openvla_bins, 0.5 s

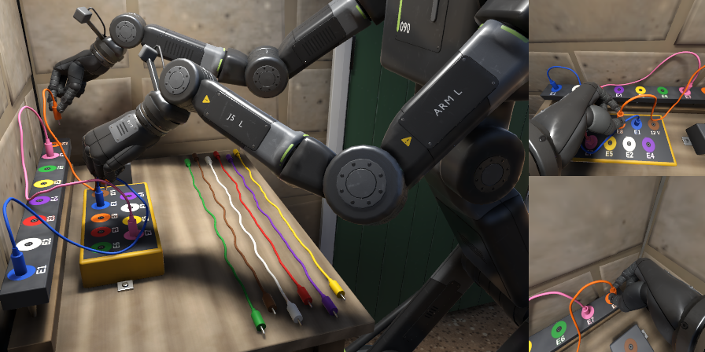R -440 -151 991, -31 94 -11, -86 -23 46, 2, tips 15 35 124, 16 58 126, 6 45 64, -10 42 57, -22 41 52. L -272 -12 788, -36 56 75, 79 -24 56, 1, tips 15 -35 125, 16 -59 126, 6 -45 63, -10 -43 56, -22 -42 51. Base. Camera 460, 2 -91 -41

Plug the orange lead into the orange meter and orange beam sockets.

120 148 133 123 128 130 0 127 128 129 127 128 129 128 128 127 128 129 128 128 128 128 121 152 137 131 126 131 0 127 134 130 127 124 130 128 128 128 128 128 128 128 128 128 128 128 128
